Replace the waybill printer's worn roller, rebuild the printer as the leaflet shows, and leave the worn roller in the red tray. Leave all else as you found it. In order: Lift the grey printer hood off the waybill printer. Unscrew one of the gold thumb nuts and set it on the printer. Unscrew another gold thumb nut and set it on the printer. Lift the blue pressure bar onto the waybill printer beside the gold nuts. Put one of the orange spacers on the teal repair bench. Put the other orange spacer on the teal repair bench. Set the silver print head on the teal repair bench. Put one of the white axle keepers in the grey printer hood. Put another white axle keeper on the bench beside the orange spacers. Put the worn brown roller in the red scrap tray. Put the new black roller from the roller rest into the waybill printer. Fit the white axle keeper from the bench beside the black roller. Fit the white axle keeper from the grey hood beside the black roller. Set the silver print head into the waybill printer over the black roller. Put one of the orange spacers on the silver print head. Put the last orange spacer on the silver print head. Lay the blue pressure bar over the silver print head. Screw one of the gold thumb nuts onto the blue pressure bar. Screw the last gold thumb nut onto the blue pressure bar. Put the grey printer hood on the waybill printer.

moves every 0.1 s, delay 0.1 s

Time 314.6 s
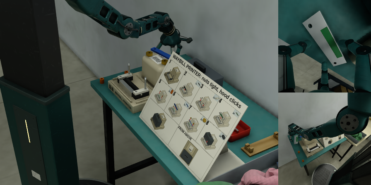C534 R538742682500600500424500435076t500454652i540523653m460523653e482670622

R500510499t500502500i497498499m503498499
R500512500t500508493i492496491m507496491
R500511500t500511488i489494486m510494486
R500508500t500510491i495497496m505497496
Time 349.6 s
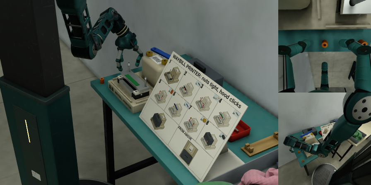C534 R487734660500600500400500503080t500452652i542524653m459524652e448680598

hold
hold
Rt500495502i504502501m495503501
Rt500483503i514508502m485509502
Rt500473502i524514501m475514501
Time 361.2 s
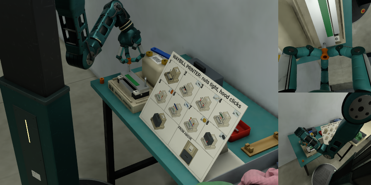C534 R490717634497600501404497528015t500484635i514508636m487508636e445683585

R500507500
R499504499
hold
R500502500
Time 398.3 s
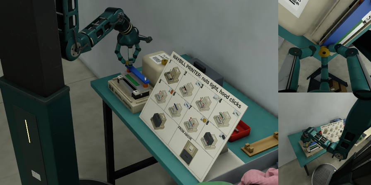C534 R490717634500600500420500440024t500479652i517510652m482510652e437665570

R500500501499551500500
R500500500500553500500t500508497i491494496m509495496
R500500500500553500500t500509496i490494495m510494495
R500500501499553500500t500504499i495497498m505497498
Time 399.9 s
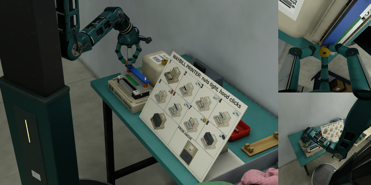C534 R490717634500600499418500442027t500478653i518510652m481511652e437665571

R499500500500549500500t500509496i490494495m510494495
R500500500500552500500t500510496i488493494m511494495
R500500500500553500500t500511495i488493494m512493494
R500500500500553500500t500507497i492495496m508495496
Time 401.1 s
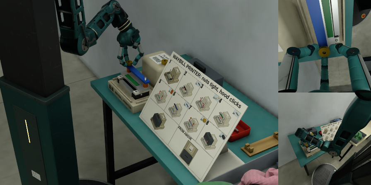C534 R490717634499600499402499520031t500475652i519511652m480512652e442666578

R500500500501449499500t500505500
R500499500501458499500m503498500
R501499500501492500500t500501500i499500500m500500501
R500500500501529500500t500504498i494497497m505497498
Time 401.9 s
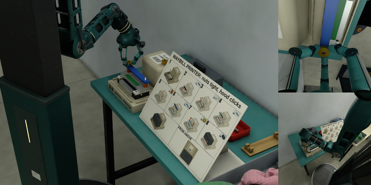C534 R489717634499600500401499485024t500478652i516509651m482510652e441666575

R501499500499553500500t500503498i496498498m504498498
R501499500499550500500t500499500i501500500m499500500
R501499500499517500500t500498500
R501499500499475500500t500498500i501501500m499501500
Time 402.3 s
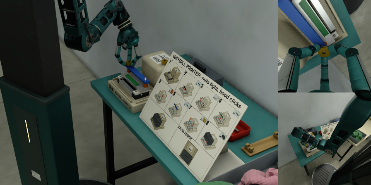C534 R489717634500600501426500567025t500478652i517510652m482511652e446665587

R500500499500453501500t500498500i501501500m498501500
R500500498500448500500i500500499
R500500499500446500500
R500500500500447500500t500501501i500500501m500500501
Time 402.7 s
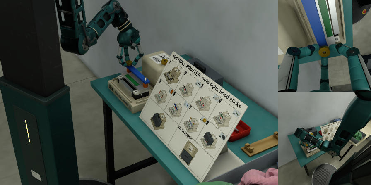C534 R490717634500600500404500528029t500476652i519511652m480511652e442666579

R500500500501448500500t500504500i498499501m503498500
R500500500501450500500
R501499500501465499500t500501500i499500500m501500500
R501499500501485499500t500505498i495497497m505497498
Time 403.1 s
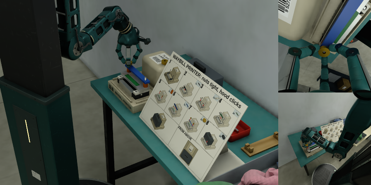C534 R490717634500600499417499444027t500477653i518510653m481511652e437666571

R500500500501496500500t500508497i490494495m510494495
Rt500505498i493496497m508496497
Rt500505498i492495496m508495496
Rt500505498
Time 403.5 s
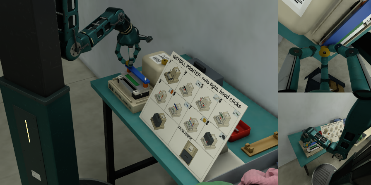C534 R490717634500600500426500433025t500479652i517510652m482511652e436665570

R500500500500513500500
R499501500500532500500
R499501500500545500500
R500500500500551501500t500506497i491495496m509495496
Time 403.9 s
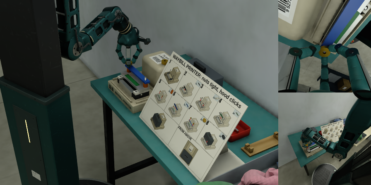C534 R490717634500600500409500459024t500479652i517510652m482510652e437666571

R500500500500553501500t500508496i490494495m510494495
R499500500499553500500i489493494m512493494
R499500500499553500500t500505498i494496497m507496497
R500500500500553500500t500501500i499500500m501500500
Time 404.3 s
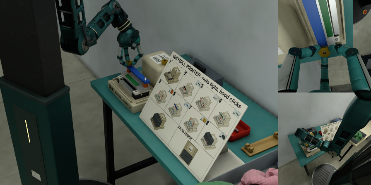C534 R490717634500600501404500527024t500479651i517510651m482510652e443666580

R500500500500533500500t500499500i501501500m499501500
R500500500499490500500t500498500i501501500m498501500
R499500500499459501500t500497500i502501500m498501500
R499500499500448500500t500498500
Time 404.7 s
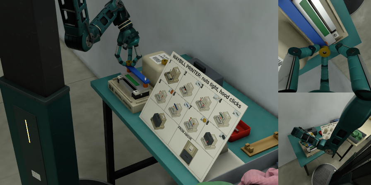C534 R490717634500600500415500553028t500478652i519511652m480511652e446665586

R500500499500447500500
R500500500500447500500
R501500500501448500500t500504500i497498500m504498500
R501499500501450500500
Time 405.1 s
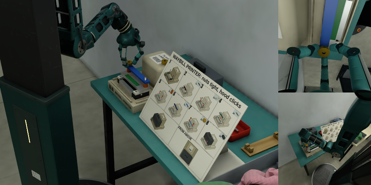C534 R489717634499600499401499486031t500476652i520511652m479512652e440666575

R501499501501463499500i497498500m504498500
R500500500501500499500t500501499i498499499m502499499
R499500499501534500500t500505498i493496496m507496496
R499500500501549500500t500507497i491495495m510494495
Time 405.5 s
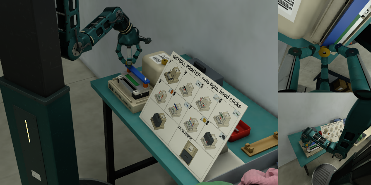C534 R490717634500600499412500453026t500478652i518510652m482511653e437666571

R500500501500552500500t500509497i491494496m510494495
R501499501500553500500t500509496i490494495m511494494
R501499501500553500500t500507497i492495496m509495496
R501499501499553500500t500502499i497498499m503498499
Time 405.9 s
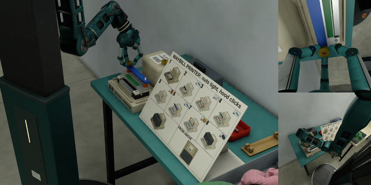C534 R489718634500600501402500519024t500479652i517510651m483510652e442666579

R501499500499546500500t500499500i501500500m499500500
R501499500499509500500t500498500i501501500m499501500
R501500500499469501500t500497500i501501499m498501499
R500500499499450501500t500498500m499501500
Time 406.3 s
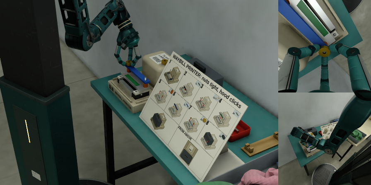C534 R490717635500600500419500559028t500477652i519511652m482511652e446665587

R499499499500447500500
R500499499501447500500t500501500
R500500500501448500500i500500502m501499501
R500501500500449500500t500504501i499499502m503498501
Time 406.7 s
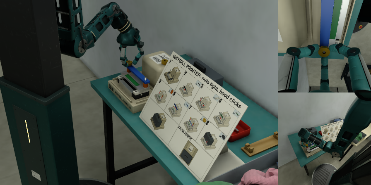C534 R490717634499600499401499484029t500476652i519511651m480511652e441666576

R500500500501454500500i498499501m504498500
R501499500501485499500t500501500i499499499m502499499
R500500499501523499500t500503497i494496496m507496496
R500500500501544500500t500507495i489494494m512493493
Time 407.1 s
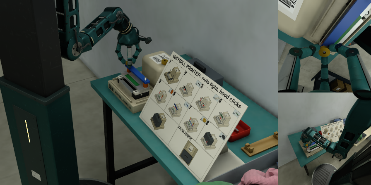C534 R490717634500600499415500447027t500478653i518510652m481511653e437666571

R501500501500551500500t500507497i492495496m510494495
R501499501500553500500t500508497m510494495
R501499500500553500500i491495496m511493494
R501499500500553500500t500504498i496497498m505497497
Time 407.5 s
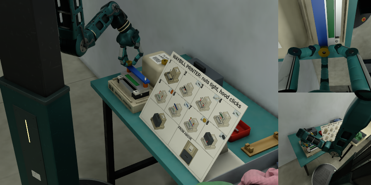C534 R489718634500600500401500511024t500478652i516509651m482510652e442666578

R501499500499553500500t500499500i499500500m499500500
R501499499499525501500i501500500
R501499499499482501500t500498500i501501500m499501500
R500500499500456501500
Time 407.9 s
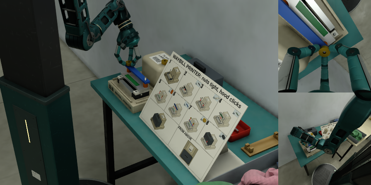C534 R490717635500600500423500564027t500477652i518511652m481511652e447665587

R499500499500448500500t500499500
R500500499500447500500t500501500
R500500499500446500500t500498501i501501501
R500500500501448500500t500503501i498499501
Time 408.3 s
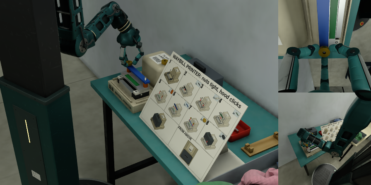C534 R490717634499600499400499492029t500476652i518511651m480511652e441666577

R500500500501450500500
R500500500501461499500t500505500i497498500
R500499501501481499500t500502499i498499499m502499499
R500500500501495500500t500506497i493496496m507496497
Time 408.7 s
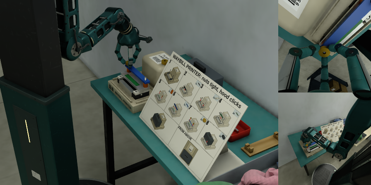C534 R490717634500600500425500434027t500478653i518510653m480511652e437665571

R500500500t500507496i490495495m510494496
hold
R500500500500509500500
R499500500500528500500t500506498m507496497
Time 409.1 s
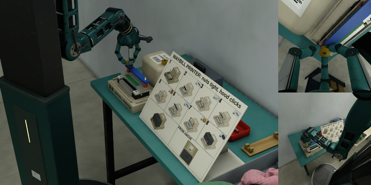C534 R490717634500600500425500434024t500479652i517510652m482510652e436665570

R499500500500543500500
R500500500500550500500t500507497i490494495m508495496
R500500500500553500500t500509496i489493494m510495495
R499500500499553500500i488493493m512494494
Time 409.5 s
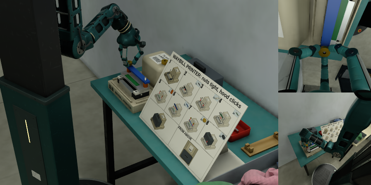C534 R490718634500600501400500493024t500479652i517510652m482510652e440666574

R500500500499553500500t500506498i492495496m508496497
R500500500500553500500t500501500i498499500m502499500
R500499500500540500500t500499500i501500500m499500500
R500500500499499501500t500498500i501501500m499501500
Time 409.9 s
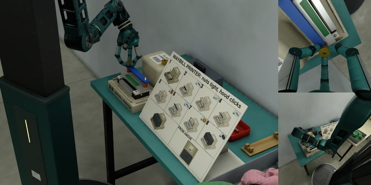C534 R490717634501600501424500566026t500478652i517510652m482511652e446665586

R500500500499463501500t500498500i502501500m498501500
R499500499500449500500
R499500499500447500500
R500500499500447500500i501501500
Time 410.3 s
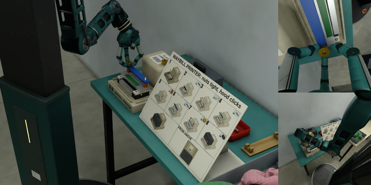C534 R490718634500600500405500530030t500476652i519511652m480512652e443666581

R501500500501447500500i497498500m503498500
R501500501501449500500i496498500
R501499501501457499500m504498500
R500499500502492499500t500502499i498499499m502499499
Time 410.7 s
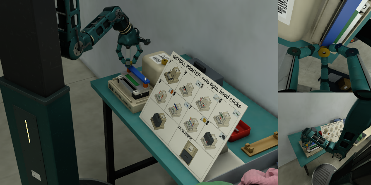C534 R490718634500600499416499446028t500476652i518510653m481511652e438666572

R500500500501529500500t500506498i492496496m507496497
R500500501500547500500t500510496i488493493m512493493
R501500501500552500500t500510496i488493493m512493493
R501499501500553500500m512493494
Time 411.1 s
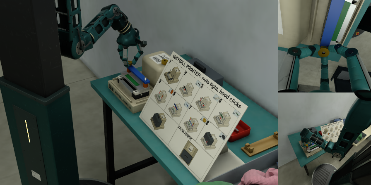C534 R489718634500600500403500475024t500478652i516509652m483510652e439666573

R501499501500553499500t500508497i491495495m510494495
R501499501500554499500t500503499i496498498m504498498
R502499500499551500500t500499500i501500500m499500500
R502499500499517501500t500499500
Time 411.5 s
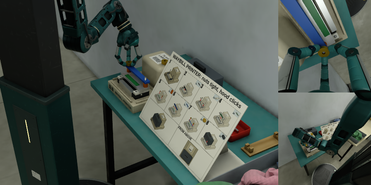C534 R489718634501600501420500560024t500478652i517510651m483510652e445665584

R501499500499475501500t500498500i501501500m499501500
R500499499500453500500
R500499498500448500500
R500500499500447500500
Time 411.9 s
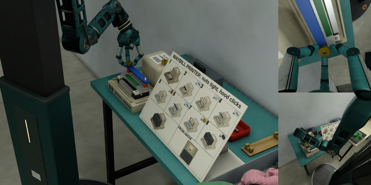C534 R490717634500600500404500528029t500476652i519511652m481511652e444666582

R500500500500447500500t500500501i500500501m499501501
R500500500501449500500t500503501i497498501
R500500500501451500500i501501501
R500500500501478499500t500505500
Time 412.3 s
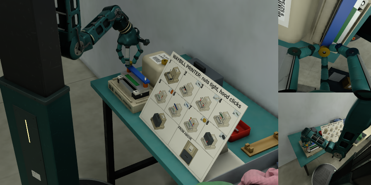C534 R490717634499600499409499459029t500476652i519511653m480512652e438666572

R500500500501517499500t500502499i496497498m504498499
R499501499500541500500t500506497i490494495m509495496
R500501499500551500500t500509495i486492493m513492493
R500500500500553500500t500511495i487492494m512493494
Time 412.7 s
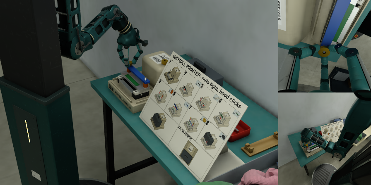C534 R489718634500600500403500477025t500478652i517510652m482510652e439666573

R500499500500553500500
R500499500500553500500t500505498i493496497m506496497
R500499500500553500500t500501500i499500500m501500500
R500499499499533500500t500499500i501500500m499500500
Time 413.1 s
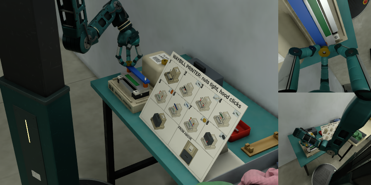C534 R490718634500600501416500555024t500479652i517510652m482510652e444665583

R500499499499490501500t500498500i501501500m499501500
R500500500500459501500t500498500i502501500m498501500
R499500499500448500500t500498500i501501499
R500499499500446499500t500499500m499500500
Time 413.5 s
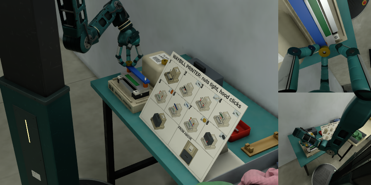C534 R490718634499600500407499536029t500476652i519511653m480511652e445665583

R500500500500446500500i502501500
R500500501501448500500t500505500i497498500m503498500
R501500501501449500500
R501499500501457499500i497498500
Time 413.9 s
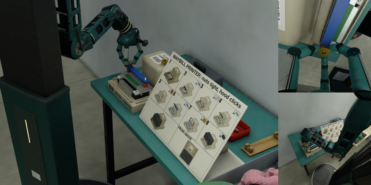C534 R489718634499600499409499459028t500477653i519511652m481511652e439666573

R500499500502476499500t500502499
Rt500506497i494496497m507496497
Rt500508496i491495495m510494495
R500500501m509495496
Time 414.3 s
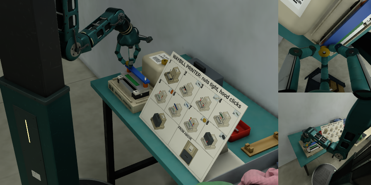C534 R490718634500600500426500433025t500479652i517510652m482510652e436665570

R500499500500506500500
R499499500500524500500t500508497i491495496m510494495
R499500500500541500500t500507498i493496497m508495496
R499499500500549500500t500507497i492495496
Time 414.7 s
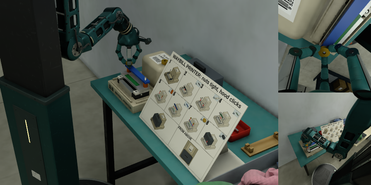C534 R490718634500600500412500453024t500479652i517510651m482510652e437666571

R499499501500552500500t500509496i491495495m510494495
R500500501500554500500t500510496i489494495m511493494
R500499501500554500500t500508497i491495496m509495496
R500499501499553500500t500502499i497498499m503498499
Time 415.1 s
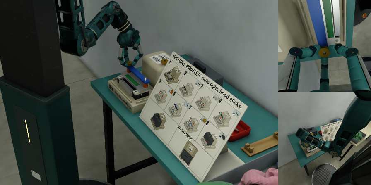C534 R490718634500600501402500519024t500479652i517510651m482510652e442666579

R500499501499546500500t500499500i501500500m499500500
R500499500499509500500t500498500i501501500m499501500
R500499500499469501500t500498500i502501500m498501500
R500500500499450501500t500498500m498501500
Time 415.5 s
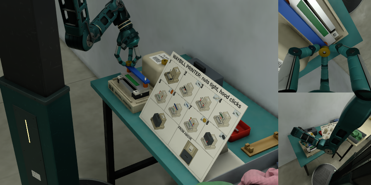C534 R490718634500600500420500560028t500477652i519511652m481511652e446665587

R500500499500447500500
R500500499501447500500i501501500
R500500499501448500500t500503500i499499500m502499500
R500500500500449500500t500505500i497498500m504498500
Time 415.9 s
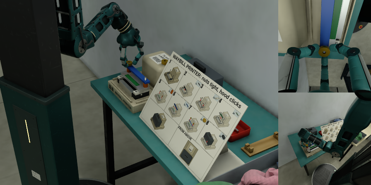C534 R490718634499600500401499484031t500476652i520511652m480512652e441666576

R500500500501453499500t500505500
R500500500501485499500t500501500i499500500m501499500
R500500499501523500500t500505497i494497497m505497497
R500500500500545500500t500509495i489494494m511494494
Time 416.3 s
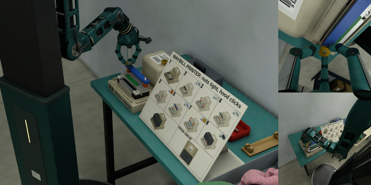C534 R490717634500600500418500442026t500479653i519511652m482511653e437665571

R500500500500552500500t500510495m511494494
R500500500500553500500t500511495i490494495m512493494
R501499500500553500500t500510496m511494495
R501499500500553500500t500505498i495497498m505497498
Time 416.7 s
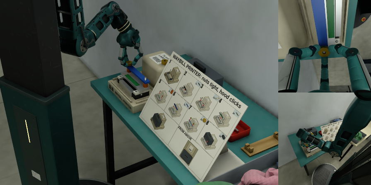C534 R489718634500600500401500511023t500479652i517510651m483510651e442666578

R501499500500553500500t500499500i500500501m499500500
R501499500499525500500i501501500
R500499499499482501500t500498500i501501500m499501500
R500500499500455501500t500498500i501501499m499501500
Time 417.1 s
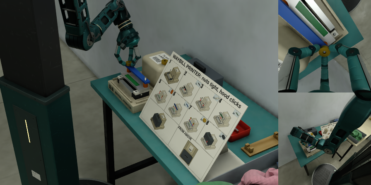C534 R490718634501600500427501568027t500478652i518510652m481511652e447665588

R500500499500447500500
R500500499500447500500
R500500500500447500500i502501501
R500500501501448500500t500504500i498499501
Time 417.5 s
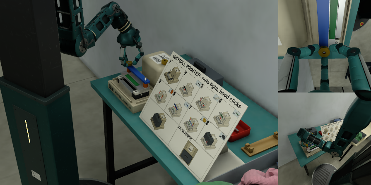C534 R490717634499600499400499492030t500476652i519511651m480512652e441666577

R500500501501450500500
R500500500502470499500t500504500
R500500499502509499500t500501499m502499499
R499500500501538500500t500505497i494497497m507496497
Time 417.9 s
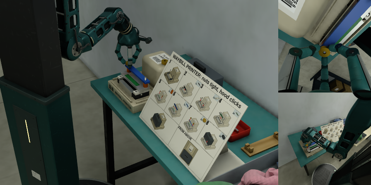C534 R490718634500600500418500443027t500478653i518510652m480512652e437665571

R499500501500549501500t500509496i490494495m512493495
R500500501500552500500t500511496i488493494m512493495
R500499501500553500500
R500499501500553500500t500506498i493496497m507496497
